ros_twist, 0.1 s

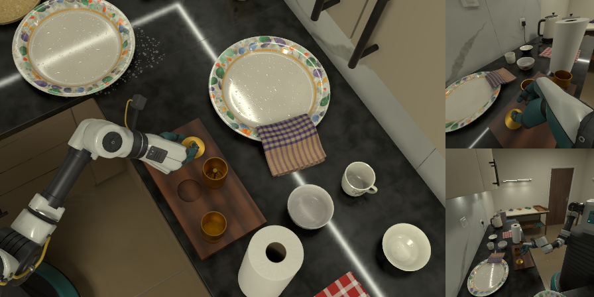R 597 -333 109, 69 -6 -72, -9 -100 0, 11, tips 15 29 124, 15 65 126, 6 44 74, -10 40 66, -22 39 59. Camera 74 -640 1404, 39 16 -91, 51 -86 6

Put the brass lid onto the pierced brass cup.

twist: {linear: {x: 0.012, y: -0.004, z: -0.030}, angular: {x: 0.00, y: 0.00, z: 0.00}}
gripper: {position: 0.012}
thumb: {thumb_x: 0.000, thumb_y: -0.036, thumb_z: 0.000}
index: {index_x: 0.001, index_y: 0.036, index_z: 0.000}
middle: {middle_x: 0.000, middle_y: 0.000, middle_z: 0.000}
ring: {ring_x: 0.000, ring_y: 0.000, ring_z: 0.000}
little: {little_x: 0.000, little_y: 0.000, little_z: 0.000}
